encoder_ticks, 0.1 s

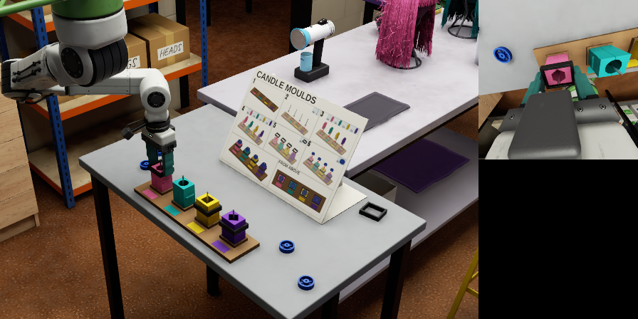R joints -100 65 116 124 -55 -85 -31, 565 132 948, 0 0 -100, 0 -100 0, 58. Torso joints 593. Base. Camera -291 -1131 1944, 57 62 -54, 74 -67 0
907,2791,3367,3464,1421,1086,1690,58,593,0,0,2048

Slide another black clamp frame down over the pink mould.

906,2787,3375,3455,1428,1093,1694,48,593,0,0,2048
